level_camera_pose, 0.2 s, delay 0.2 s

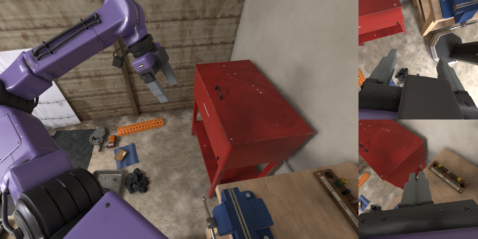R 420 273 131, 37 64 67, 87 1 -49, 4. L -33 311 402, 45 88 -13, -27 0 -96, 78. Base. Head 35 48. Camera 1545, 0 74 67, 100 0 0
R605568283537564567587501451004 L492578351545588487473500404078 B500500500 E500500

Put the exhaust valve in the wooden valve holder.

R605568282537564567587501451004 B500500549 E499500
